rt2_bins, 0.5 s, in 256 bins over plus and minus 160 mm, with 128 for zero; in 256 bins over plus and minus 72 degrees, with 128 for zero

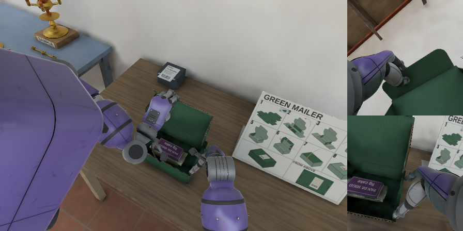R 587 -101 84, -10 35 -93, 100 2 -9, 96, tips 16 -12 122, 23 101 126, 6 106 125, -10 40 66. L 617 62 278, 93 16 -31, -31 -6 -95, 0, tips 15 -38 123, 23 -53 124, 5 -52 124, -10 -40 63. Base. Camera 210 -216 788, 53 36 -77, 62 -78 6

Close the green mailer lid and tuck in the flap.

0 128 128 128 128 128 128 26 129 128 128 128 127 128 128 128 128 128 128 128 118 126 115 136 89 126 255 128 128 128 128 127 129 128 128 128 128 127 124 128 128 128
